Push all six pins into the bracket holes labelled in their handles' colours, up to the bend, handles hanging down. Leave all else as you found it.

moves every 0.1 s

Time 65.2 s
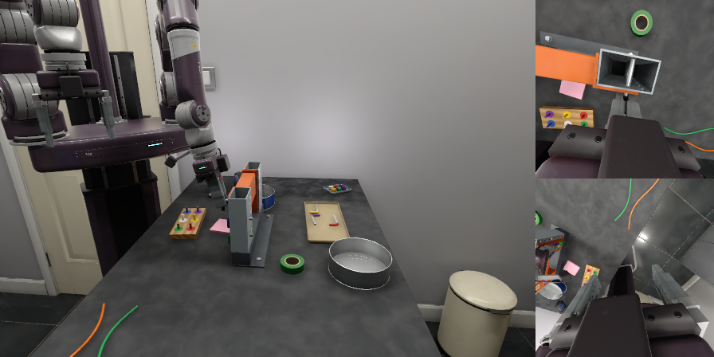C520 R409537400500600499418500443094e366441437 L471586431523597498491500400007e450465455

hold
L500499501
L495499502
L494499502500499497500
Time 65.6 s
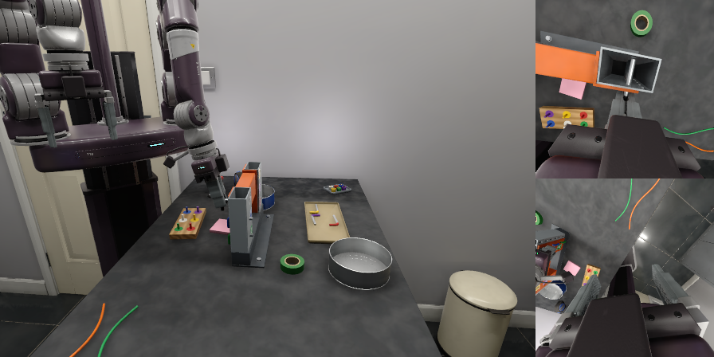C520 R410537400500600499418500443094e366441437 L471586431525597498491500400007e448465455

L496500501500500496500
L499500501499500495500e494503500
L499500501499500495533
L500500501
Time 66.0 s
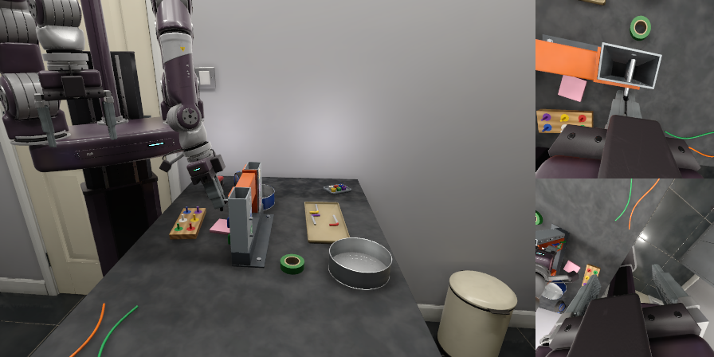C520 R410537400500600499418500443094e366441437 L470586431531595498492501400022e445466456

hold
hold
hold
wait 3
L500499500500501500484
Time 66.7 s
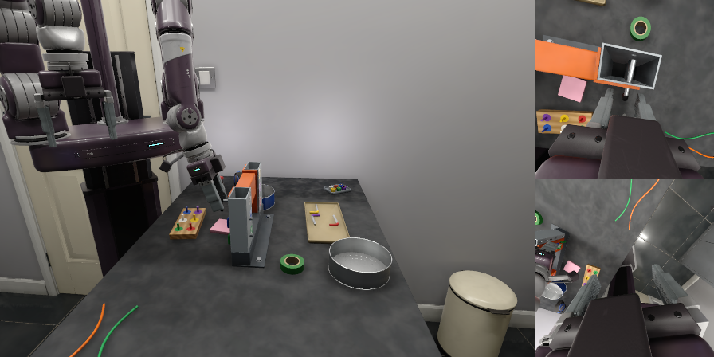C520 R410537400500600499418500443094e366441437 L470586431531595498492501400040e445467456

L500499500500500500460
hold
hold
hold
hold
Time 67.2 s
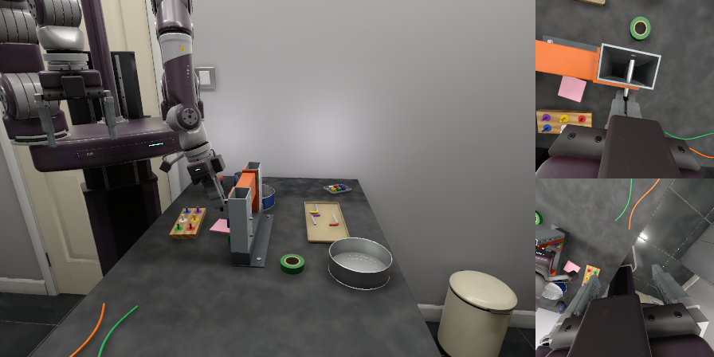C520 R410537400500600499418500443094e366441437 L471586431531595498492501400007e445467456

L498499501500500502500
L497498501500500505500
L498498501500500505500
L500499501500500504500
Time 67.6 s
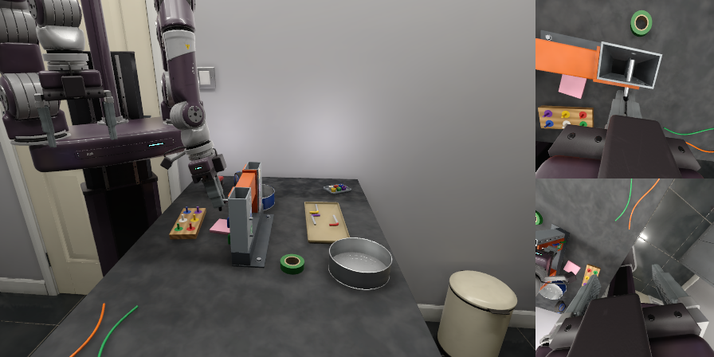C520 R410537400500600499418500443094e366441437 L470586431526597498492500400007e447465455

L502499501
L504499501
L506499501
L507499501501500500500
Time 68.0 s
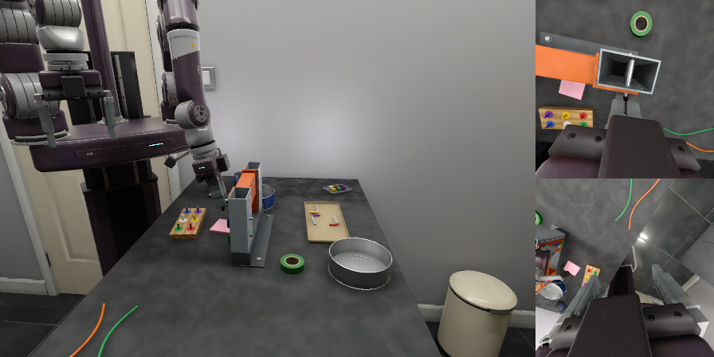C520 R410537400500600499418500443094e366441437 L472586431524597498491500400007e449465455

L505499501
hold
hold
hold
L501499501500500499510
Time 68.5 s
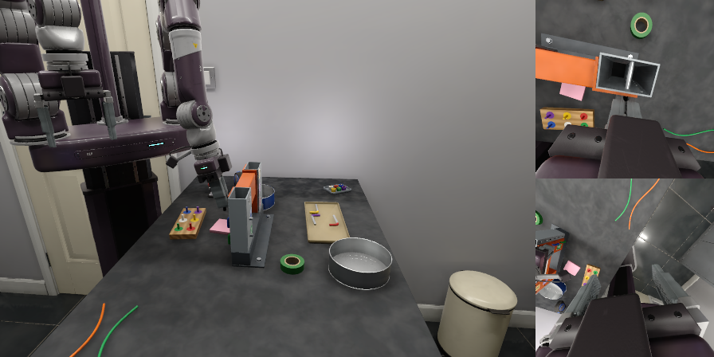C520 R410537400500600499418500443094e366441437 L473586431524597499491501400007e450465454

L501499501500500499507
hold
hold
L499499501
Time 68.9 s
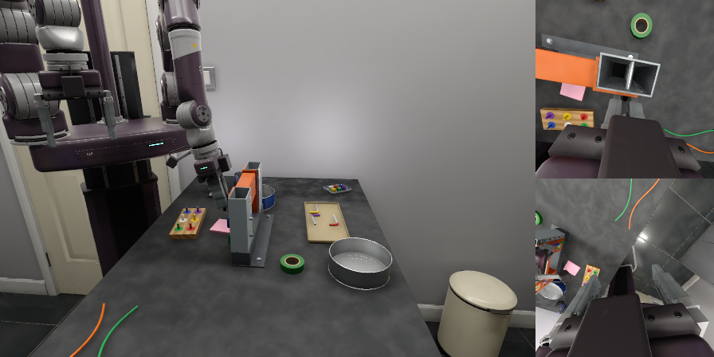C520 R410537400500600499418500443094e366441437 L473586431524597499491501400015e450465454

L490498502
L481496502
L484497502
hold
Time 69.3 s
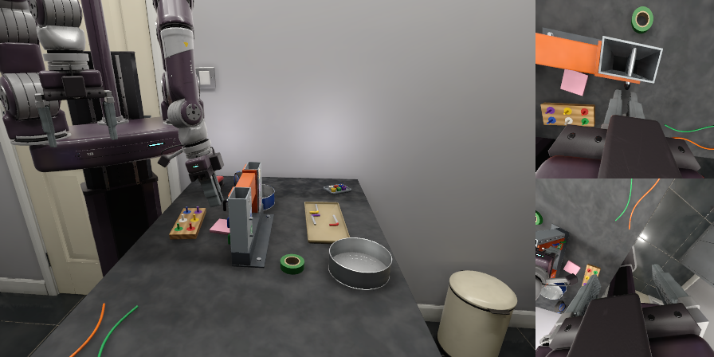C520 R410537400500600499418500443094e366441437 L467585431525597499491501400014e446464455

hold
L500499501499500500486
L500499501
hold
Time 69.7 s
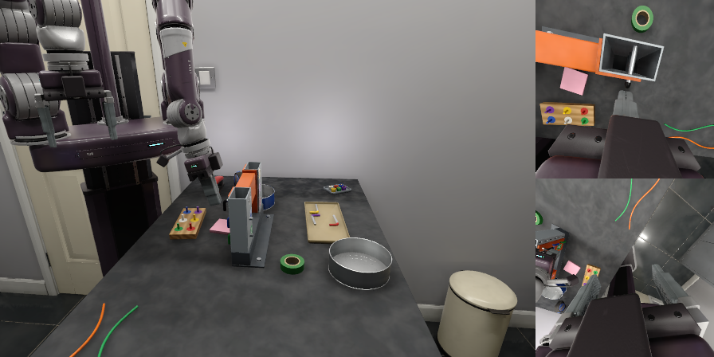C520 R410537400500600499418500443094e366441437 L467585431525597498491500400000e446464456

hold
L500499500
L505499500
L510500500
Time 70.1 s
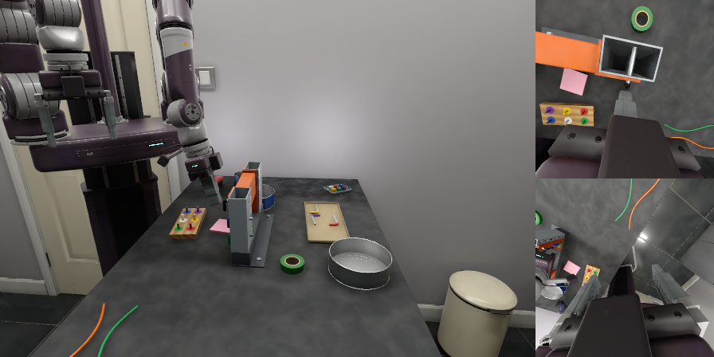C520 R410537400500600499418500443094e366441437 L468585431525597498491500400000e446464455

L510500500
L507499500
hold
hold
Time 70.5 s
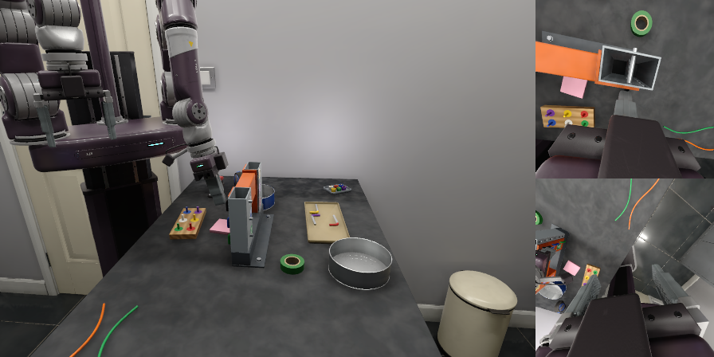C520 R409537400500600499418500443094e366441437 L470585431525597498491500400000e448464455

hold
L499500500
L495497500
L492482502
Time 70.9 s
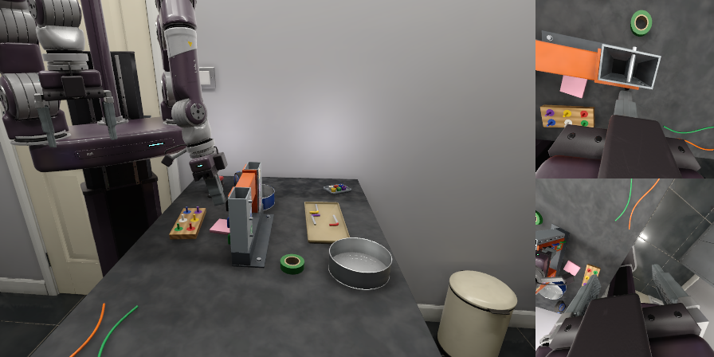C520 R410537400500600499418500443094e366441437 L470584431525597498491500400000e447463455

L493466506500500500520
L502454514
L514451522501499500500
L528461531500492501500
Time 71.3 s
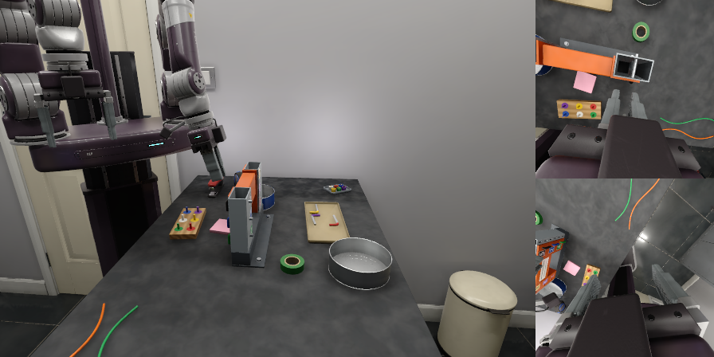C520 R410537400500600499418500443094e366441437 L471566436525597498491500400020e445449468

L539475538500484502500
L546490541500478503500
L547501542500474503500
L546509542500473502500
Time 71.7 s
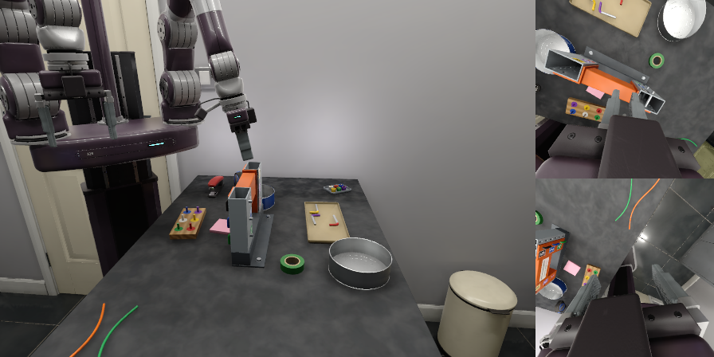C520 R410537400500600499418500443094e366441437 L489561453520598502522498402020e453445478

L546514541500473502500
L545518540501474501500
L544521540501475501500
L544524540502476500500
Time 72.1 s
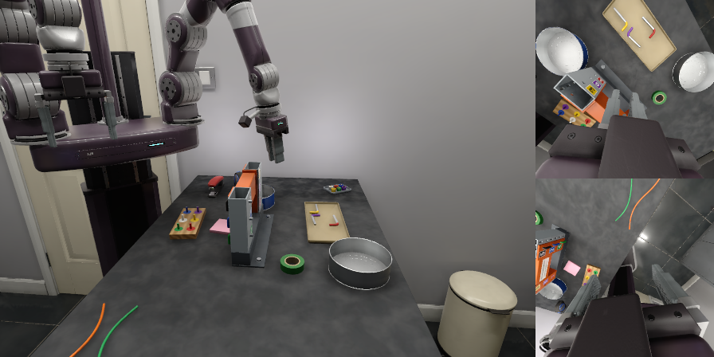C520 R410537400500600499418500443094e366441437 L509569470513599508557499418020e470452480

L543526539502477499500
L542528538502477499500
L541529537502477499500
L540531536503477499500
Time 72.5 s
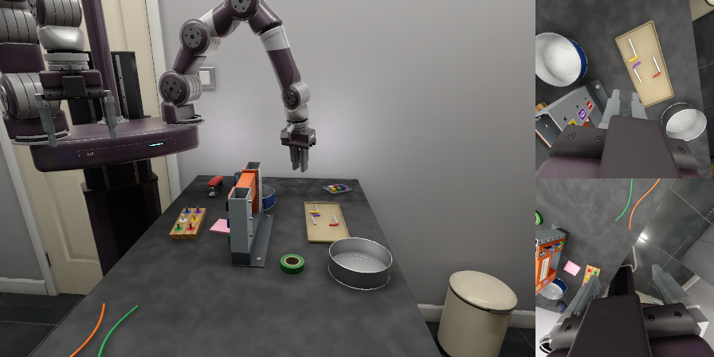C520 R410537400500600499418500443094e366441437 L527582486508599514582502443020e489465486

L539532535503478498500
L538534535503478498500
L537535535503478497500
L536537534503478497500
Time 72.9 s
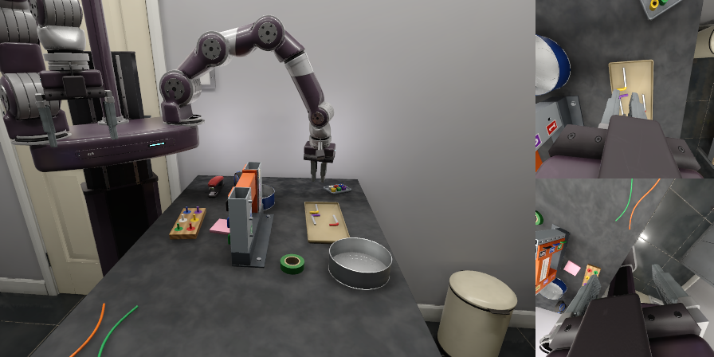C520 R410537400500600499418500443094e366441437 L544598501502598520596503473020e503484493

L534537532504479497500
L527534527504481497500
L521530521503484497500
L514524514502490497500
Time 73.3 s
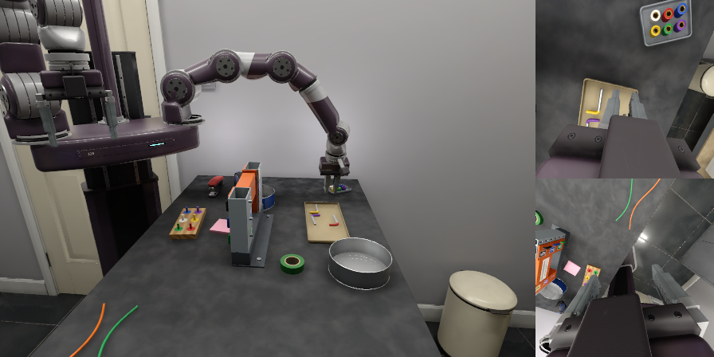C520 R410537400500600499418500443094e366441437 L557613513497597524600502502020e511506498

L508518508502496498500
L503509504501499498500
L500502502
hold
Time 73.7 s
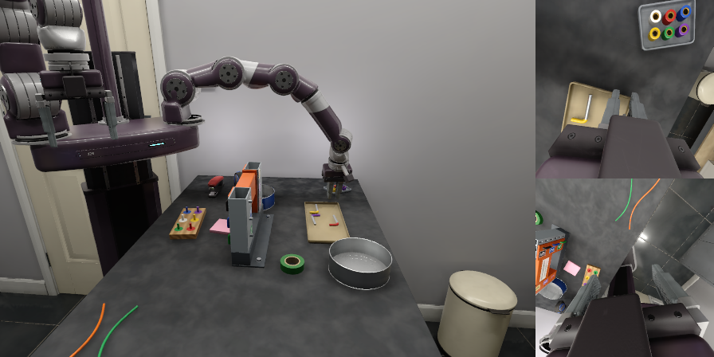C520 R410537400500600499418500443094e366441437 L559618515498597526600500506020e512512499

hold
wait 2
L498499500
hold
hold
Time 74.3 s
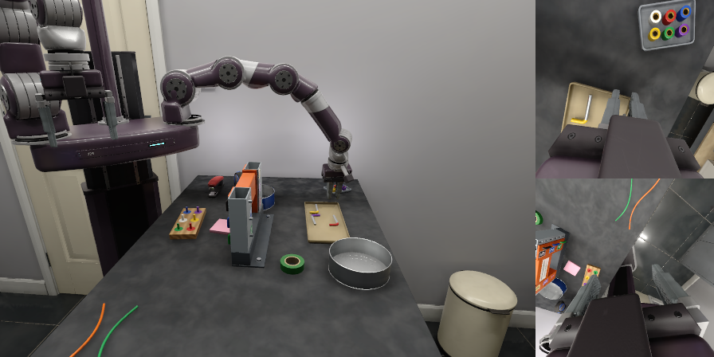C520 R410537400500600499418500443094e366441437 L559618515499597526600500506020e512512499

hold
B503497500
B511490500
B522480500
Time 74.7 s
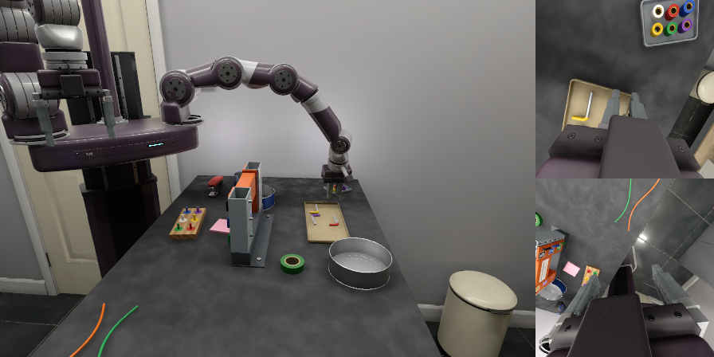C520 R410536397500600498418499443094e365441434 L559618512499597525600500506020e511512497

B532471501
B538465501
B540463501
B537465500
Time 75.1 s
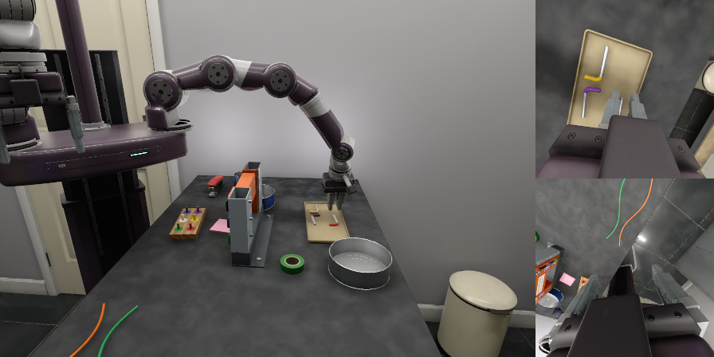C520 R406537372500600500418500443094e363441413 L555618488499597526600500506020e508512476

L500500503 B531471500
B521481500
B510492500
hold
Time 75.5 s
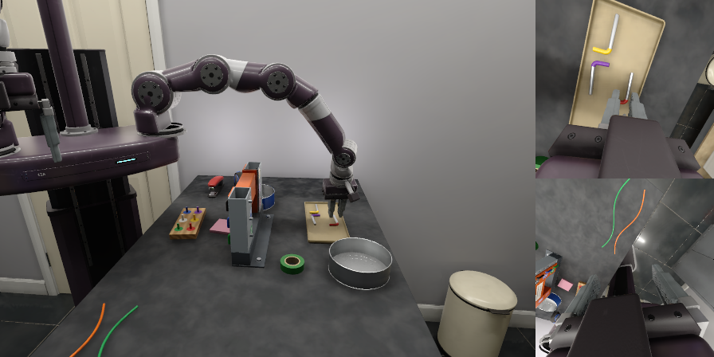C520 R405537362500600500418500443094e360440400 L554618478499597526600500506020e507512463

hold
hold
hold
hold
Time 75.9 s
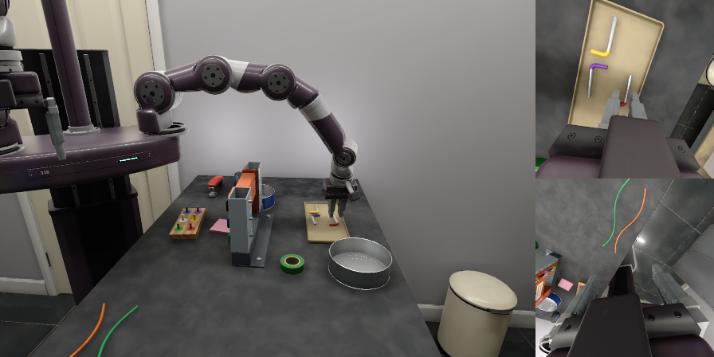C520 R405537363500600499418500443094e361441400 L554618479499597526600500506020e507512463

hold
hold
hold
L500503499500501500500
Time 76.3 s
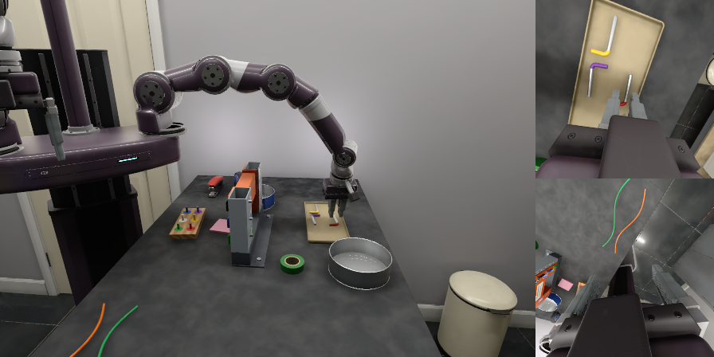C520 R405537364500600499418500443094e361441400 L554618479499597526600500506020e507512463

L501507497
L500509498
L500509500
L499509500
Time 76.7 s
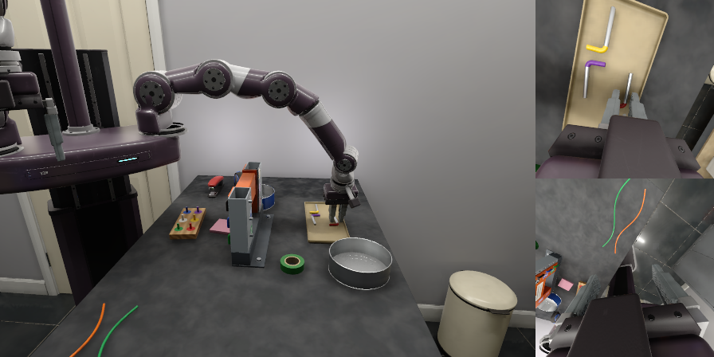C520 R405537363500600499418500443094e361441400 L555623478498597526600500505020e507517463

L499507500
L499504500
hold
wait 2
L499499500
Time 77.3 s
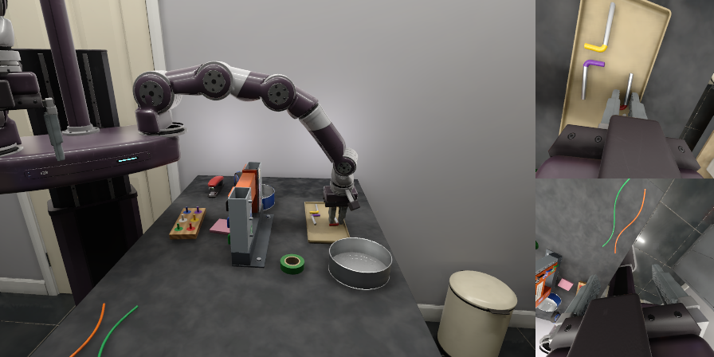C520 R405537363500600499418500443094e361441400 L555624478498597526600500505020e507519463

L499498500500500500480
hold
hold
hold
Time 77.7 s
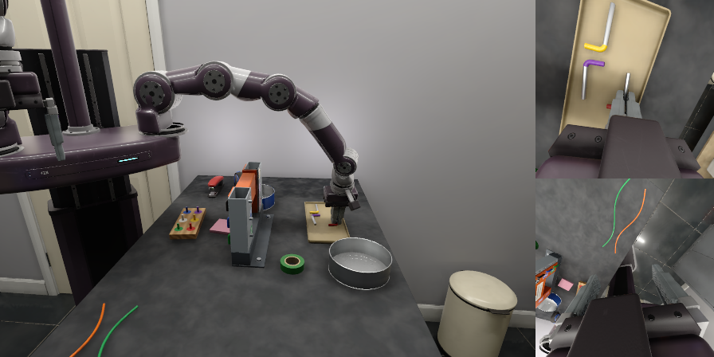C520 R405537363500600499418500443094e361441400 L555624478498597526600500505007e507519462

hold
hold
L493485507499504500500
L485472514498508500500
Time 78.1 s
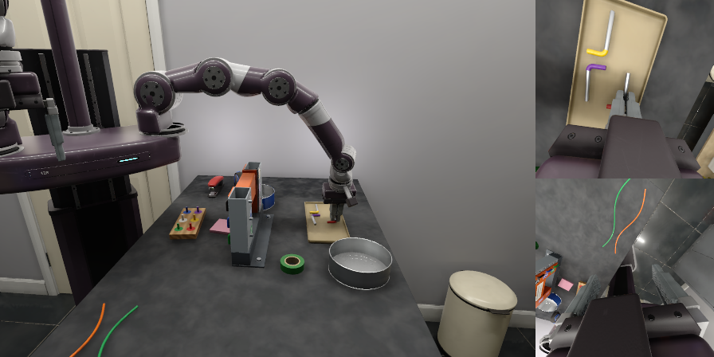C520 R406537363500600499418500443094e361441400 L553620480500597525600500501007e507515463

L475466523498511501500
L466467531498513502500
L461469535498514502500
L459473535499514502500
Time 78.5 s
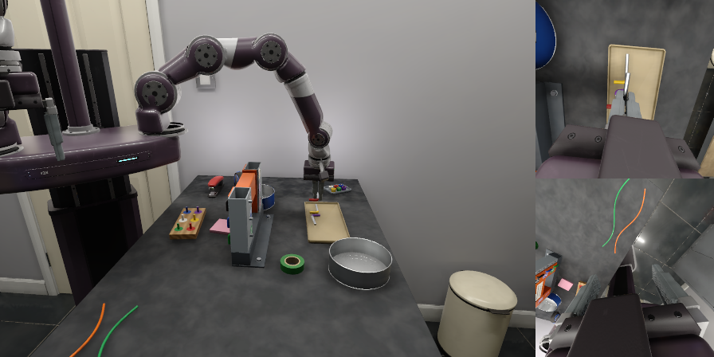C520 R405537363500600499418500443094e361441400 L539607493504598521598500481007e501494473

L457475535499514502500
L456476535499514502500
L454477535499515502500
L453478533499515502500
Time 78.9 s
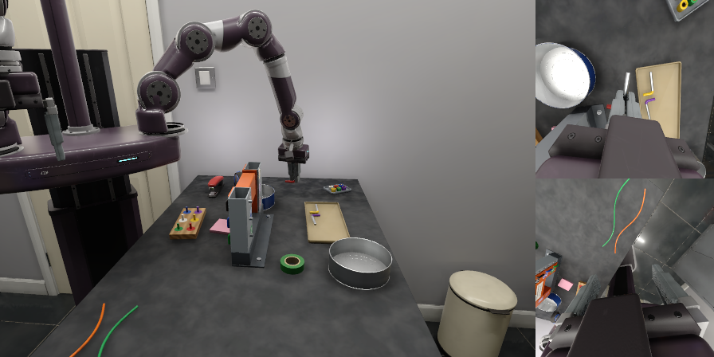C520 R405537363500600499418500443094e361441400 L520597508507598518591501459007e490479485

L452480532499515502500
L452481530499516501500
L450482528499517501500
L447484525500519501500
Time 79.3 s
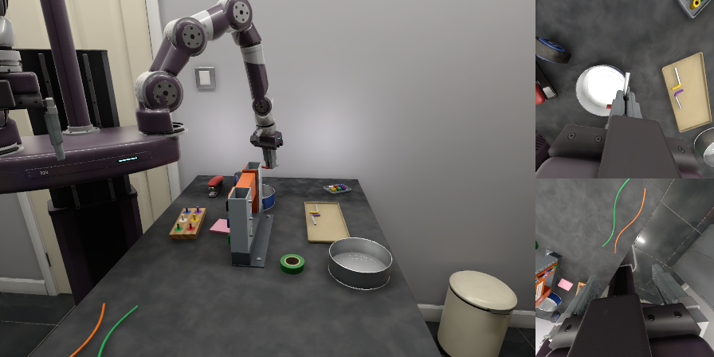C520 R405537364500600499418500443094e361441400 L499589520511598514578500438007e476468496

L445486520500521500500
L444488515500523500500
L443495504500526500500
L444502490500529499500
